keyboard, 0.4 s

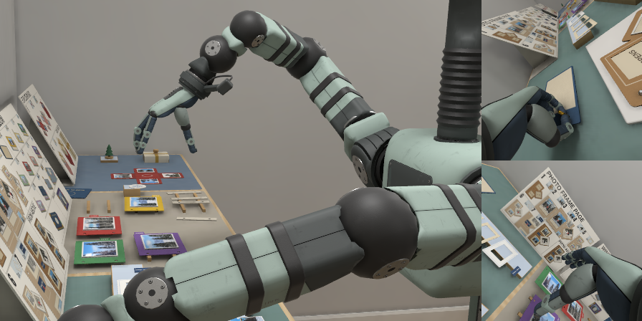R -131 221 1211, 0 100 0, -98 0 -22, 81, tips 13 -10 103, 18 89 104, 3 90 105, -11 90 102. L -168 457 649, 7 100 7, 62 1 -78, 0, tips 14 -30 90, 16 -43 92, 5 -37 54, -8 -35 48. Base. Camera 469, 1 19 98, 100 -3 0

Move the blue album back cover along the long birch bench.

L> r18 middle 0 -1 -1
